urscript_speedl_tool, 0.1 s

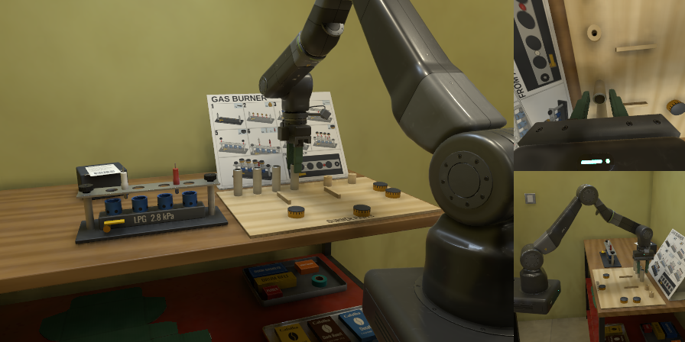R 102 252 1060, -1 100 0, 31 0 -95, 36. Base. Camera 325, 0 24 97, 100 1 0

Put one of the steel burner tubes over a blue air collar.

speedl(in_tool([0.000, 0.009, 0.001, -0.01, 0.01, 0.09]), a=5)
rq_move(255)
set_base([0.000, 0.000, 0.00])
